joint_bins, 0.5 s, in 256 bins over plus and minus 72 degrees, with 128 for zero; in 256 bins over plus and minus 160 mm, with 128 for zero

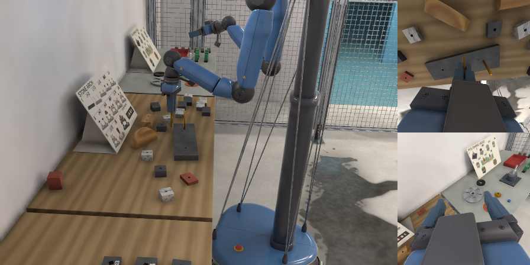R joints 23 -8 137 1 -61 -1, 508 -392 367, 86 -34 -37, -37 -93 0, 94. L joints -1 0 114 0 -113 -2, 426 208 157, 2 0 -100, -7 -100 0, 7. Torso joints 832. Base. Camera -150 1674 796, 26 -86 -43, -95 -31 3

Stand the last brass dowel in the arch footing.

128 128 128 128 128 128 255 152 108 144 128 130 98 0 128 128 128 128
